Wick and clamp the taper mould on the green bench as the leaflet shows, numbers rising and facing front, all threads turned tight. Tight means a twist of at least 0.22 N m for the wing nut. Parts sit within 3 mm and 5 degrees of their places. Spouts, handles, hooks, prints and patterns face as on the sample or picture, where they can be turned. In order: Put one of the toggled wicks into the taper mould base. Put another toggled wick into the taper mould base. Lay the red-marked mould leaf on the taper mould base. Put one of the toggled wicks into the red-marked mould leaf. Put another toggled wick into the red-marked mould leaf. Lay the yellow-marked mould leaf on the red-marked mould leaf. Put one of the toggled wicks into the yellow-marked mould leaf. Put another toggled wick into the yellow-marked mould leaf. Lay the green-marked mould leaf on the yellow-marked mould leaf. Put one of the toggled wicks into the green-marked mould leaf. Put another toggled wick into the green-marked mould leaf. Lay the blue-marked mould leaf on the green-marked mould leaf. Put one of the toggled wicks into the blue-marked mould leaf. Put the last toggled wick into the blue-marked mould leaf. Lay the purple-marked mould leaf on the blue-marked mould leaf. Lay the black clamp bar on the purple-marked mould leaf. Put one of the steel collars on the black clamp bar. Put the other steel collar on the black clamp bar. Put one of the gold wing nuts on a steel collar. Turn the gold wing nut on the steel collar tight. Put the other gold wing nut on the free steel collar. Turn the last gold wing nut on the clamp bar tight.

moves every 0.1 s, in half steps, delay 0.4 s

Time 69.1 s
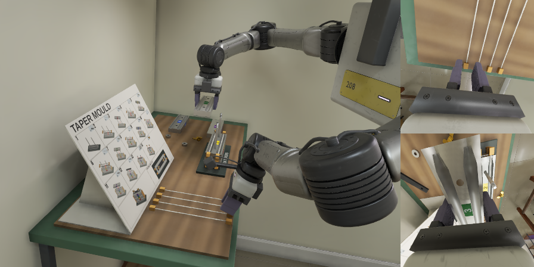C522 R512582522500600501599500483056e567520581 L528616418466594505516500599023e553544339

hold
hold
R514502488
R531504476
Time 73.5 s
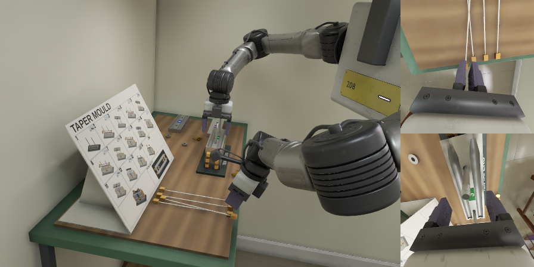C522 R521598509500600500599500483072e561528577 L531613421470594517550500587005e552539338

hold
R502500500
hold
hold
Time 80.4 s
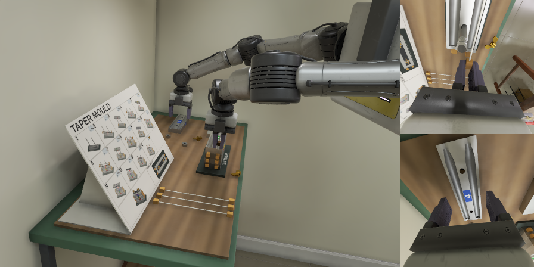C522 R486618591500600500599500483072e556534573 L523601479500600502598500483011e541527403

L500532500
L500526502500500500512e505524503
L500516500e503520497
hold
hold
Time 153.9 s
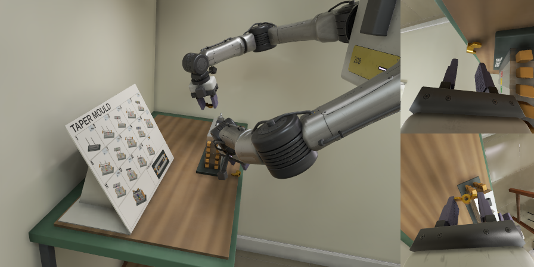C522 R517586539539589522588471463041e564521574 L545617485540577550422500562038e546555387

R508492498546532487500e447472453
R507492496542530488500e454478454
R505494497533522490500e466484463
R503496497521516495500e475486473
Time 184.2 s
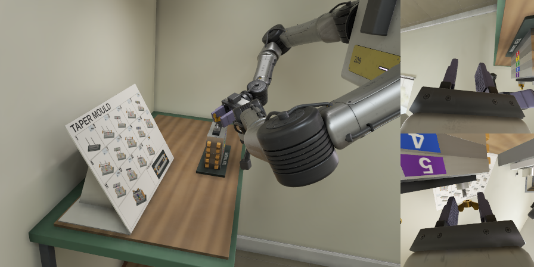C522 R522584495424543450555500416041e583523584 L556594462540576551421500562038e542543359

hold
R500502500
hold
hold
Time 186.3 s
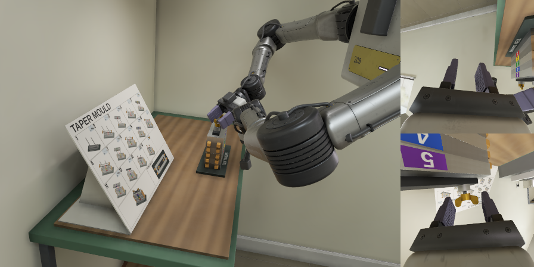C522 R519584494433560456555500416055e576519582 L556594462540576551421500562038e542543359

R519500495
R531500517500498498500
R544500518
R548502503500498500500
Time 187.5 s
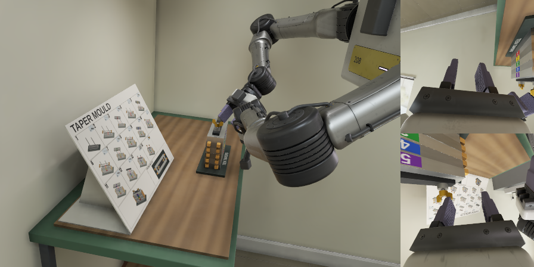C522 R529582485442571459558501419055e567514578 L556594462540576551422500562038e542543359

R480500544500498500500
R497500548500496502500
R520502540500496500500e538484528
R538502530
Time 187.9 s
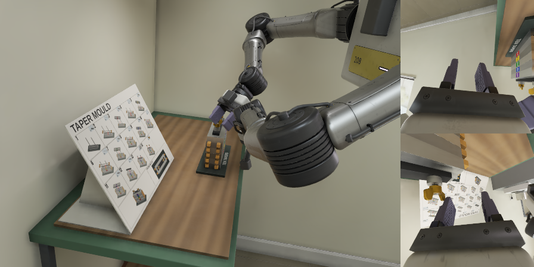C522 R521583483444571457560500420054e562513574 L556594462540576550421500562038e542543359

R546502511500498500500
R547504491
R536502471500496498500
R520500456
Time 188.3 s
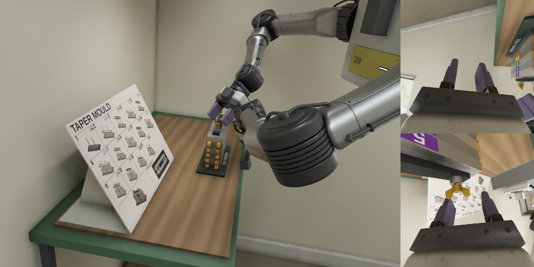C522 R521582492444570456562500422055e568510579 L556594462540576551421500562038e542543359

R495500454500496500500
R477502458500496500500
R461502476e461492474
R455502494500496500500
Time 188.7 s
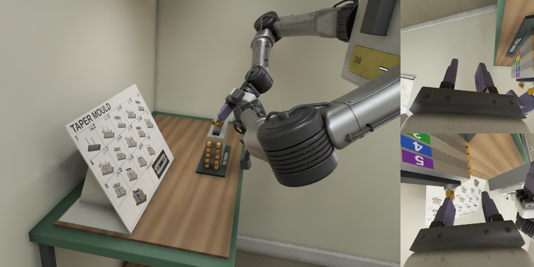C522 R529583489445571455564500423055e571512581 L556594463540576551422500562038e542543359

R459500516
R472500536500496500500
R490500546
R509500547500496500500
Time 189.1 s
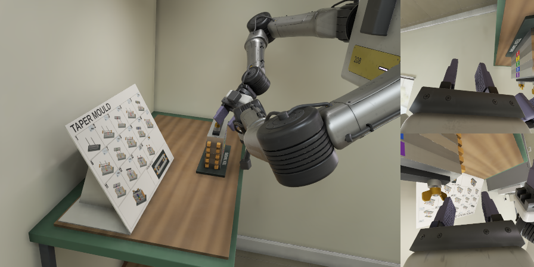C522 R524583482446571454565500424055e563513575 L556595462540576551422500562038e542543359

R531502536
R544502520500498500500
R547504499500498498500
R542502477500496498500e500510498
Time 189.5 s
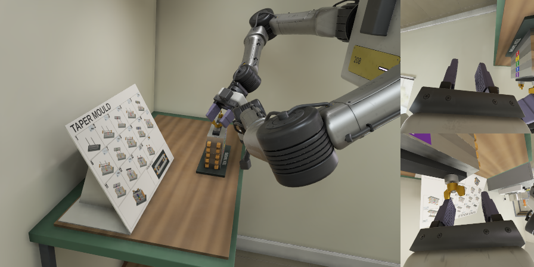C522 R520583489447571453567500426055e565509578 L556594462540576551421500562038e542543359

R525502459e473512482
R507500451500496500500e458512471
R487500454
R469502466500496500500
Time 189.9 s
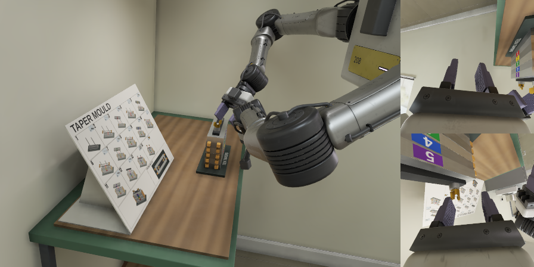C522 R528583492449571451569500427055e573509582 L556594462540576551422500562038e542543359

R458502488
R454502507498496500500
R466500529
R480500544500496500500
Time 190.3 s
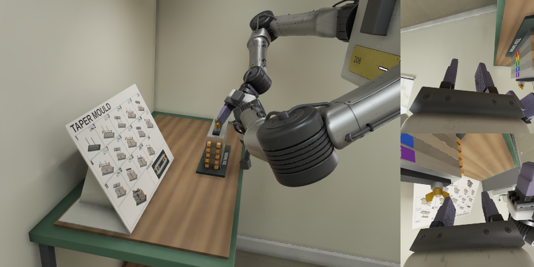C522 R528583484450571451570501429055e566511578 L556594462540576551422500562038e542543359

R501500547
R523502542500498500500
R539502526500498500500
R547502509500498500500
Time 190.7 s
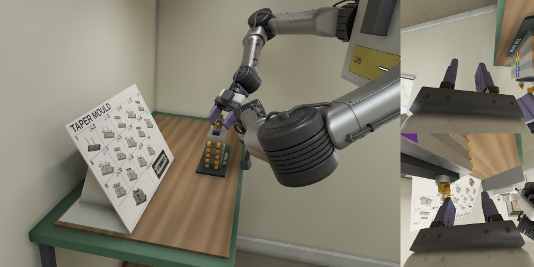C522 R521583486451571449572500431055e564509576 L556594462540576551421500562038e542543359

R546502485500496500500
R536502471
R521500476500498498500
hold
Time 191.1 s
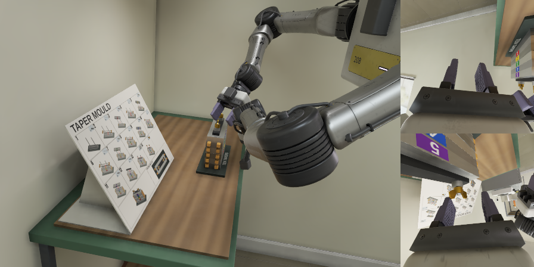C522 R525583493452570448574500432055e572507582 L556594462540576551421500562038e542543359

R501500498
hold
hold
hold
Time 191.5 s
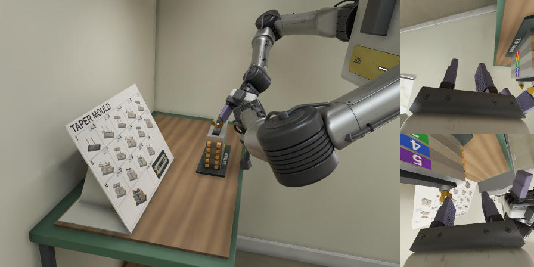C522 R532583489453571447575500434055e573510582 L556594462540576551422500562038e542543359

R500500498
hold
R499500496
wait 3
R495502479500498500500
R487502462500496500500
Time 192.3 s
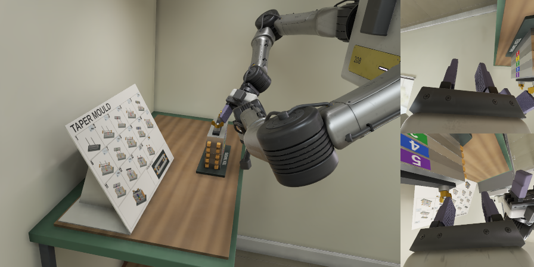C522 R532583489453571447575500433055e572510582 L556594462540576551422500562038e542543359

R470502462
R459502477500496500500
R456502498
R460500520500496500500
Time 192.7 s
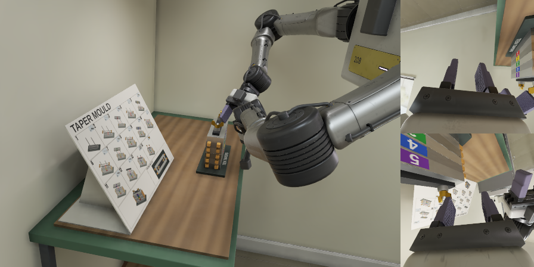C522 R531583488453571447575500434055e571510581 L557594463540576551422500562038e542543359

R476500537
R492500543500498500500
R503502530500498500500
R502502516
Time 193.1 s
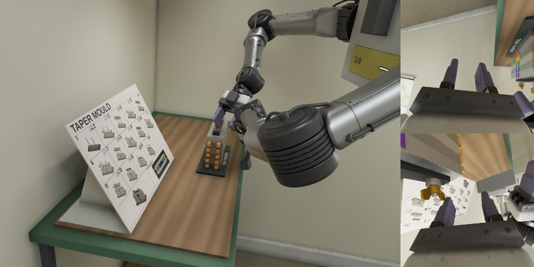C522 R524583483455571446577500436055e564510576 L556594462540576550421500562038e542543359

R492502510
R485498514
R489478513
R497460505504494501500e506466507
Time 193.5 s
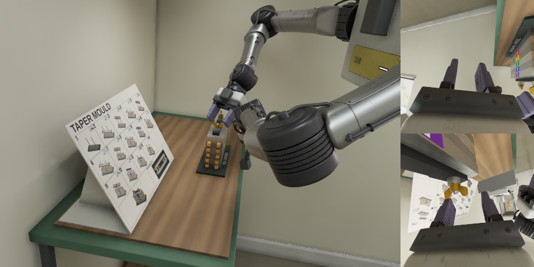C522 R521583490456571445578500437055e567506579 L556594462540576551421500562038e542543359

R502470500515476501500e486454493
R504494501525460500462e463438474 Le500498502
R504502501529452501500e446426457
R505504503532450503500e444426448
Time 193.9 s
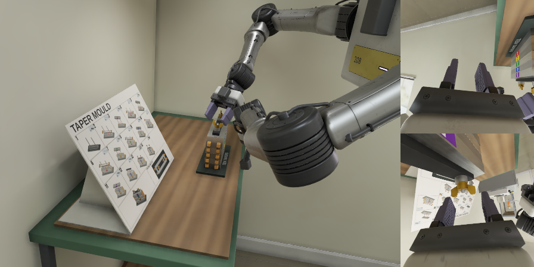C522 R519582492456571445578500437055e568504580 L556594462540576551421500562038e542543359

R505502503532450503500e456442455
R503504503529452501500e466466463
R505504503529452501500e475480473
R505504503531452501500e481498482
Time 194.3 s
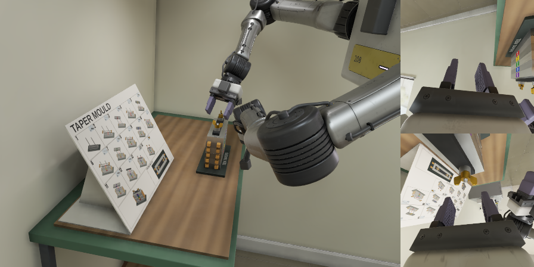C522 R520578492469579447591509459055e562491575 L556595462540576551421500562038e542542359

R505504505531450501500e487516491
R505504505531448501500e488526493
R503502505532450503500e488530493
R501502506532450503500e485530489
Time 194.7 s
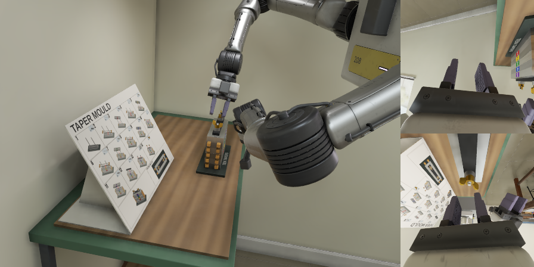C522 R521579493485589457599515496025e554483567 L556594462540576551422500562038e542543359

R501502506530452503500e485528487
R499502506527454502500e484526485
R499502506523462501500e487522487
R501500504519472502500e489514490
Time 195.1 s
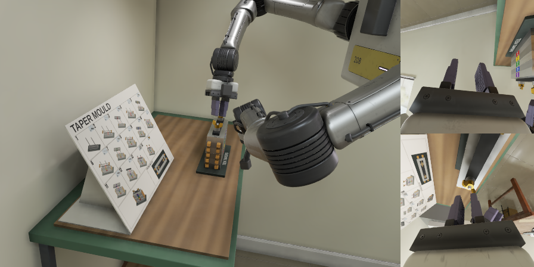C522 R522580494496597476593512536017e551487566 L556594462540576551422500562038e542543359

R500500502511484502500
hold
hold
R500500500500500500500
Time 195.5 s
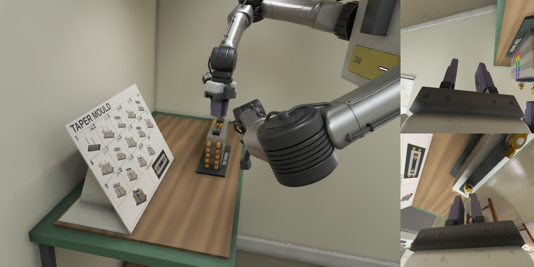C522 R522580495500600495576503565017e548492563 L556594462540576551422500562038e542543359

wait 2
R500516502500496500500e500518500
R502534501500494498493e501540506
R502538501500496498500
R500530502500504500500
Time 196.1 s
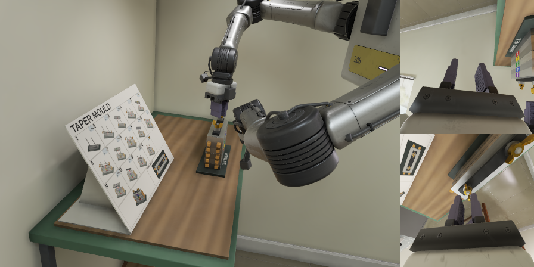C522 R522580496500600500570500571017e547493562 L556594462540576551422500562038e542543359

R498516500500538502500
R500506500500574500500
R500500500500592500500
R500500500500592500500e506510507
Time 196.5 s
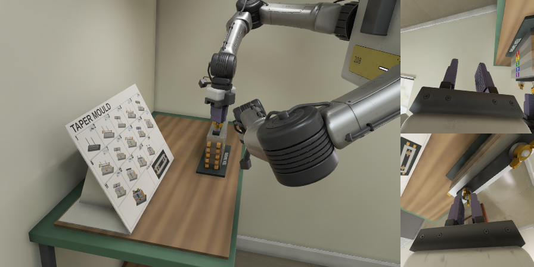C522 R522585496501600500568500573015e548499562 L556594462540576551421500562038e542542359

R500500500500588500500
R500500500500582500500
R500500500500564500500
R500500500500546500500
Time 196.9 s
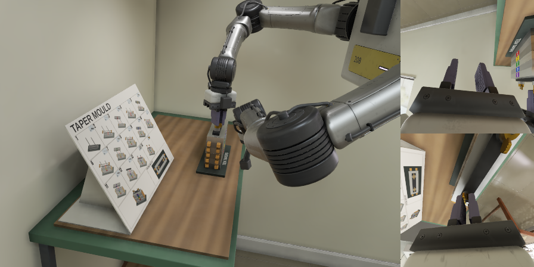C522 R522587496500600500593500536010e548502563 L556594462540576551421500562038e542543359

R500500500500532500500
R500500500500522500500e497496497
R500500500500516500500
R500500500500514500500
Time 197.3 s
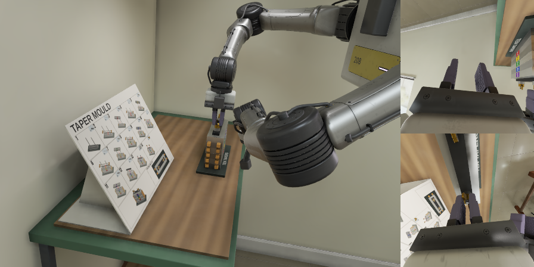C522 R522587496500600500598500480012e549505564 L556594462540576551422500562038e542543359

R500500500500512500500
R500500500500508500497
hold
hold
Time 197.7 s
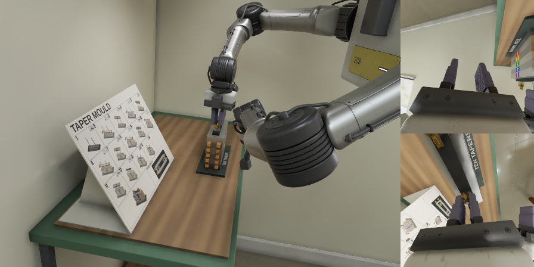C522 R522587496500600500593500465013e549504564 L556594462540576551421500562038e542543359

hold
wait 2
R500500500500502500510
R500500500500502500506
hold
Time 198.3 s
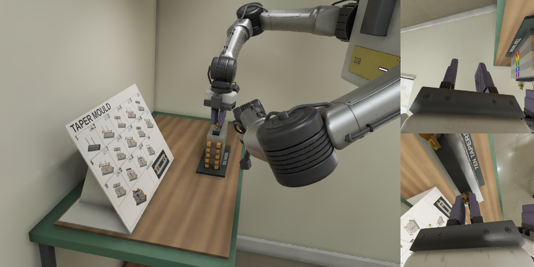C522 R522587496500600500592500461013e549505564 L556594462540576551421500562038e542543359

hold
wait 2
R500488502
R502464510500496500500
R507460535500484500500
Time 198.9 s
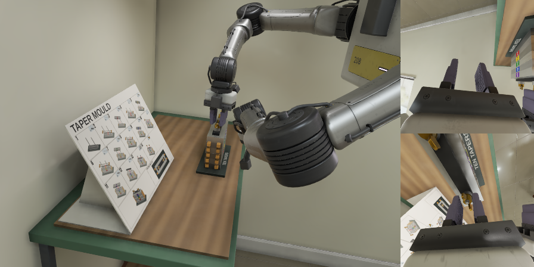C522 R522587496500600500592500460019e549505564 L556594462540576551422500562038e542543359

R512478573500468500500
R517498595500460498500
R518504599500458500500
R513502581500464500500e562490545
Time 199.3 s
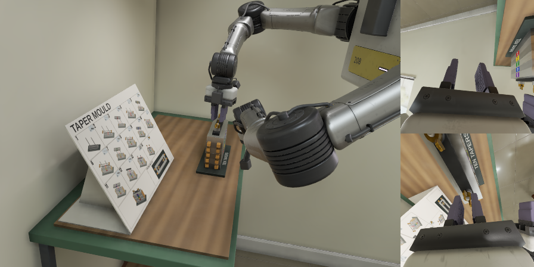C522 R522583498500600500593500463019e551503565 L556594462540576551421500562038e542543359

R510502559500474500500
R504502534500484500500
R501502514
R500500502
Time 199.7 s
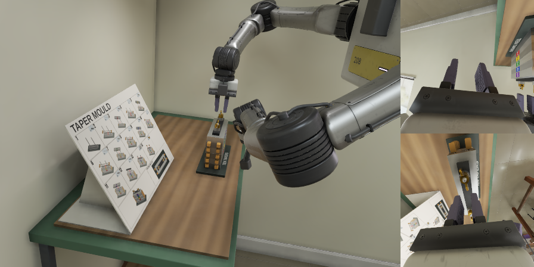C522 R526582517500600500599500490019e564501578 L556594462540576551421500562038e542543359

hold
hold
hold
R500512500
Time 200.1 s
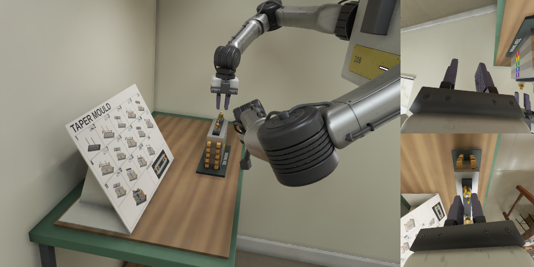C522 R527582523500600499600500500019e571500582 L556594462540576551421500562038e542542359

R500524500502500500491
R500528500
R500522500500504500500
R500512500500524502500
R500504500500546502500
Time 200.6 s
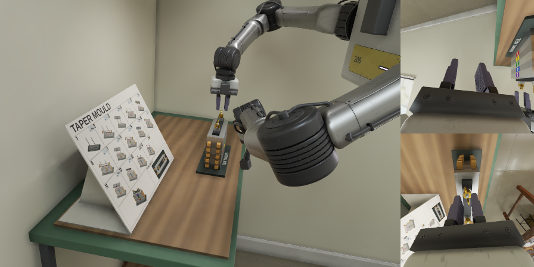C522 R527583523500600500600500500019e571500582 L556594462540576551422500562038e542542359

R500500500500546500500
R500500500500534500500
R500500500500524500500
R500500500500518500500e498498499
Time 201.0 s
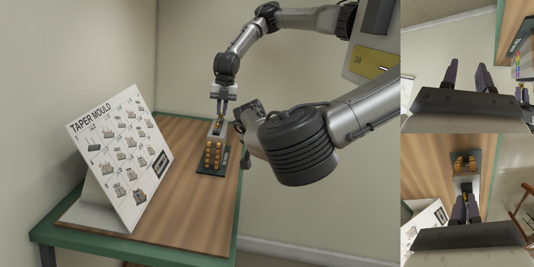C522 R527587523500600501599500488009e569502581 L556594462540576551422500562038e542542359

R500500500500514500500
R500500500500512500500
R500500500500510500500
hold
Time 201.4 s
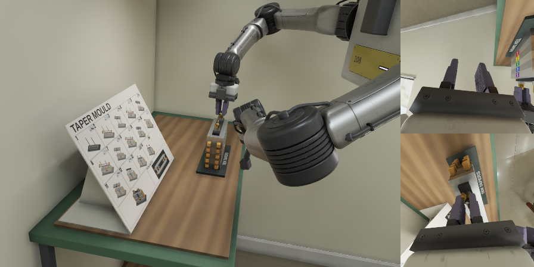C522 R527587523500600501594500466013e570503581 L556594462540576551422500562038e542542359

hold
R500500500500504500513
hold
hold
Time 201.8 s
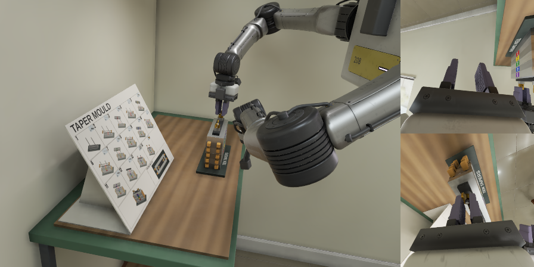C522 R527587523500600501592500461013e570503581 L556594462540576551422500562038e542543359

hold
hold
hold
R500496500
R500476500
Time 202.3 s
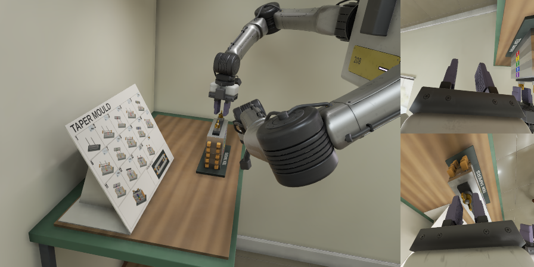C522 R527587523500600501592500460026e570503581 L556594462540576551422500562038e542543359

R497454505500500500534
R489444523
R481444542
R474454562
R468464574e537484516
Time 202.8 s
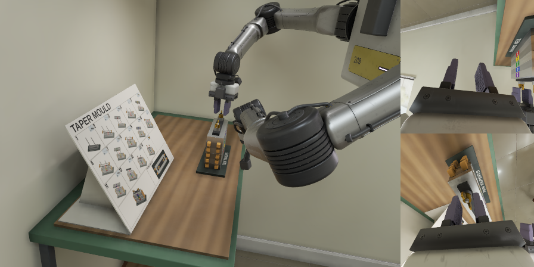C522 R527585523500600501591500460026e570502581 L556594462540576551422500562038e542543359

R467470576e528484512
R467472570
R476478553
R484486535
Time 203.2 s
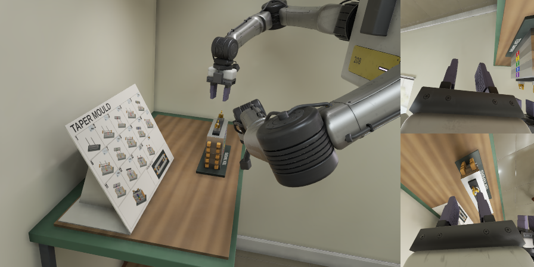C522 R523574531500600500592500460043e577498585 L556594462540576551421500562038e542543359

R492494518
hold
hold
hold
